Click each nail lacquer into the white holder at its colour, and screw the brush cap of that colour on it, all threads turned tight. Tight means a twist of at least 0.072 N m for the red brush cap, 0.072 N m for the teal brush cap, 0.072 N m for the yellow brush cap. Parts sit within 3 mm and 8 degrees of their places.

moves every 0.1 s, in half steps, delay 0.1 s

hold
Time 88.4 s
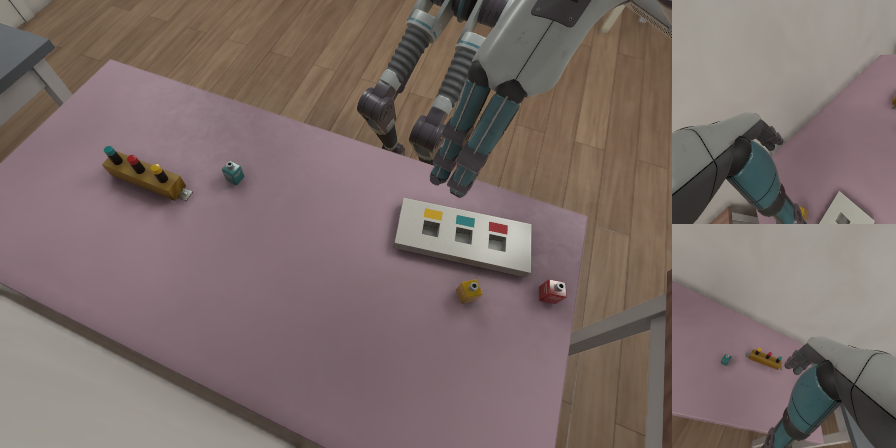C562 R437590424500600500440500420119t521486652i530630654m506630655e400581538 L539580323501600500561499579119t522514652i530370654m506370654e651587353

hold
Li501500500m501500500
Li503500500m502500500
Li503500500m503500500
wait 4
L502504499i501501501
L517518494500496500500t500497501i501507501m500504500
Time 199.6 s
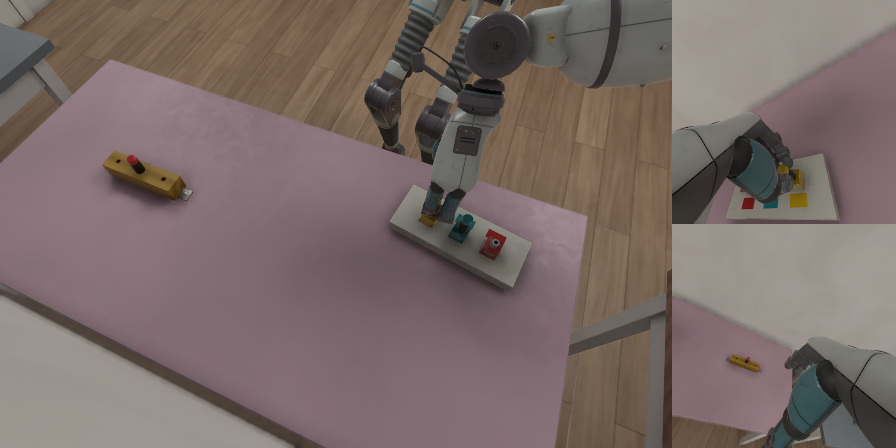C562 R421560436500600500440500420119t521486652i530630654m506630655e404567549 L544642339502600500530500595007t522456653i533427654m508430654e660554359

L501500497501584504500
L501500497501576504500
L502500499501566502500e530496519
L501500497503558501500
L499500498503556501500
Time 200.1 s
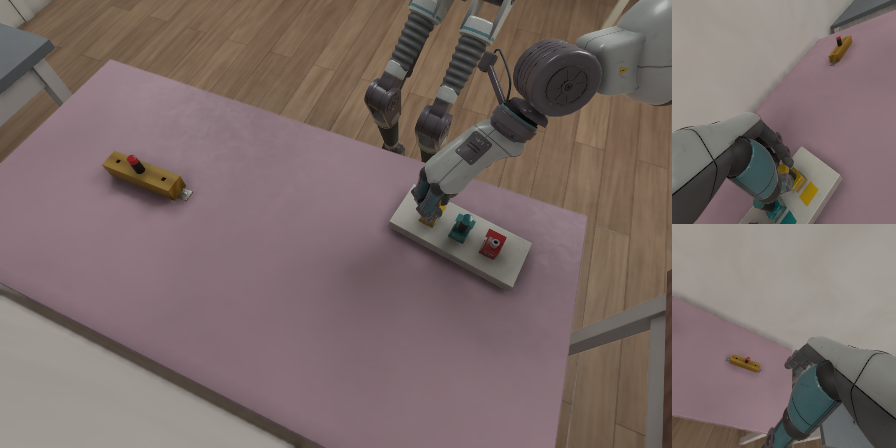C562 R421559436500600500440500420119t521486652i530630654m506630655e404567549 L544642339501600499585499553007t522456653i534427654m509430654e675554368

L499500498503556501500
L501500497503554501500
L499500498500554500500e489512493
Re499504498 L499500498500556500500e486528490
L499500498502560499500e480536486
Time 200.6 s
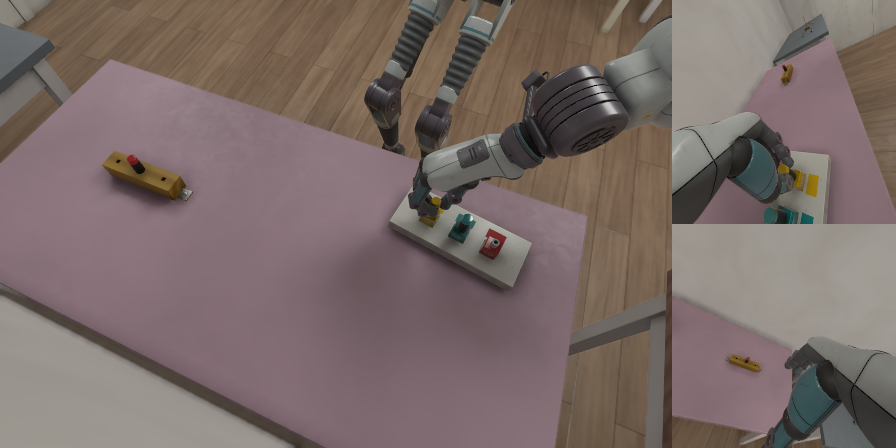C562 R421560436500600500440500420119t521486652i530630654m506630655e404567549 L544642339500600500600500505006t522456653i534427654m509430654e674554368

L499502498502564499500
L499502498500570500500
L499502498500582500500e438506465
L499502498501588497500
L497502499501580497500
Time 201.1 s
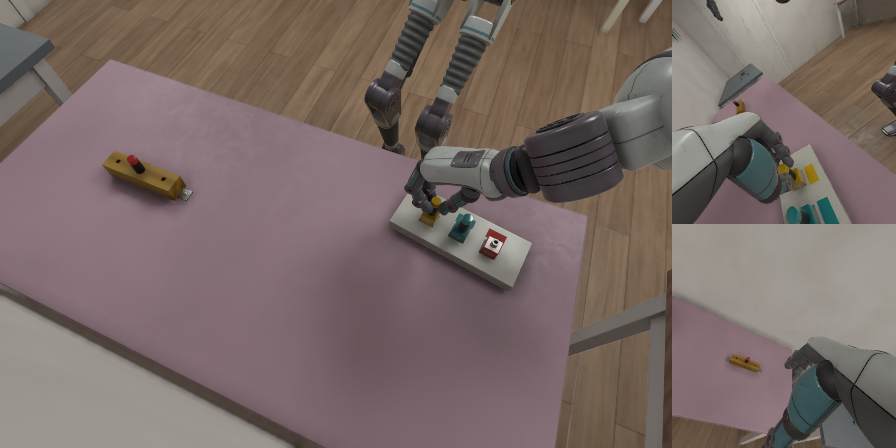C562 R421559437500600500440500420119t521486652i530630654m506630655e404567549 L544642338499600500582501443006t522456653i534427654m509430654e665560362

L498502501501560497500e439502471
L500502500499534498500
hold
hold
hold
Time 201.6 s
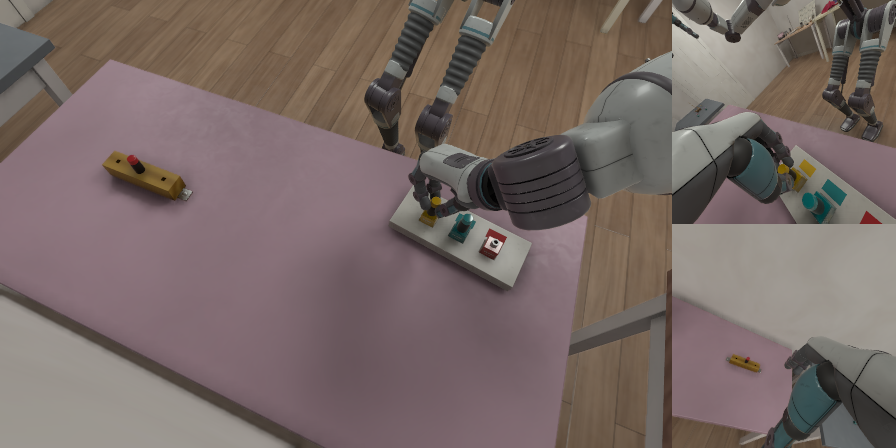C562 R421560436500600500440500420119t521486652i530630654m506630655e404567549 L544642338499600501556501417006t522456653i534427654m509430654e653561356

L500502500499498498500t501488497i499506498m500504498
L500502500499496498500t500497499i500502499m500501499
Lt500501500i500499500m500499500
L502502499500496500500
L502502499500494500500i500499500m500499500
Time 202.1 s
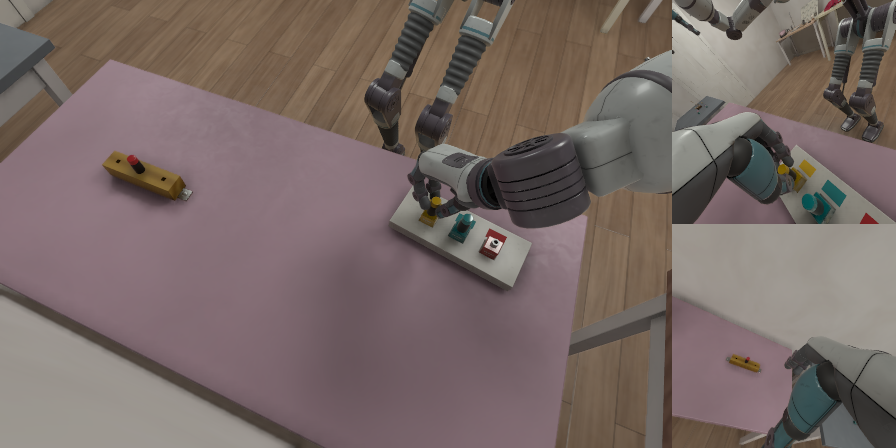C562 R421560436500600500440500420119t521486652i530630654m506630655e404567549 L543642338500600501557500418009t522457653i534426654m509429654e653561356

L502502499500490500500t500501500i500499500m500499500
L502500499500470500500t500503500i500496500m500497500
L503500501500448500500t500507500i499494500m500491500
L503498501500430500500t500505500i499494500m500490500e562490531
L503496501498420501500i499498500m500495500
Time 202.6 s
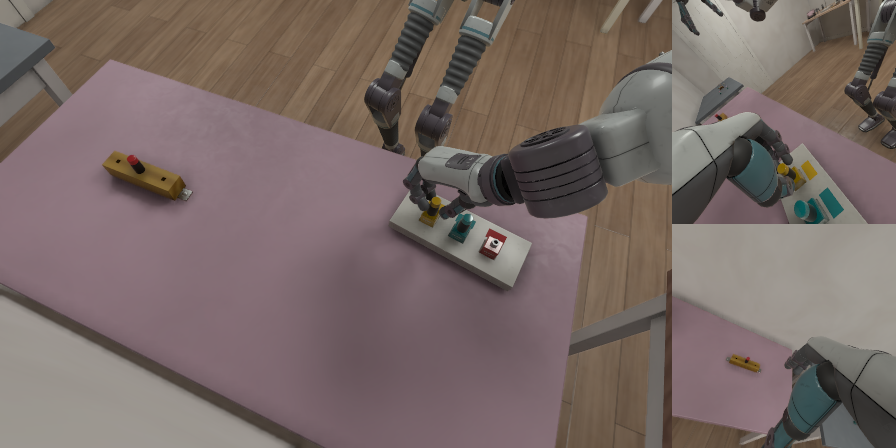C562 R421560436500600500440500420119t521486652i530630654m506630655e404567549 L544643338501600501578499437020t522462653i534421654m509422654e659561359

L501494502499420503500
L499496504499428503500i500501500
L499496504499436503500
L501498502498438501500e531492521
L501498502498440501500
